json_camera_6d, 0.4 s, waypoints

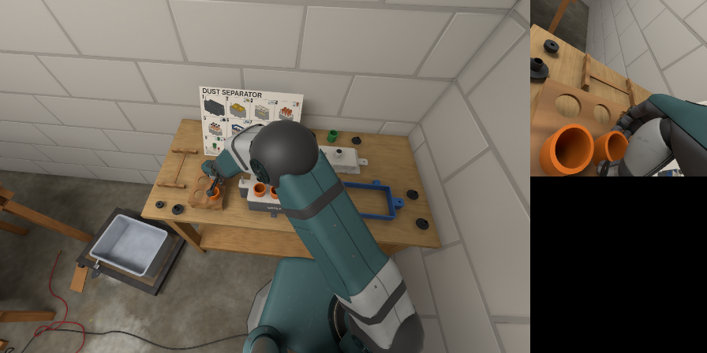R -193 10 866, 7 46 89, -74 -57 35, 39, tips 15 20 124, 21 73 125, 4 74 125. Base. Head 21 58. Camera 826, 0 -53 -85
{"arm": {"position": [-0.193, 0.010, 0.866], "rotation": [-0.670, 0.681, -0.297, -0.739, -0.573, 0.353], "gripper": 0.039, "thumb": [0.015, 0.020, 0.124], "index": [0.021, 0.073, 0.125], "middle": [0.004, 0.074, 0.125]}, "base": [0.000, 0.000, 0.000], "head": [0.360, 1.017]}

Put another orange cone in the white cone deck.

{"arm": {"position": [-0.194, 0.003, 0.855], "rotation": [-0.670, 0.681, -0.297, -0.739, -0.573, 0.353], "gripper": 0.024, "thumb": [0.016, 0.031, 0.122], "index": [0.021, 0.065, 0.124], "middle": [0.004, 0.071, 0.124]}, "base": [0.000, 0.000, 0.000], "head": [0.360, 1.017]}
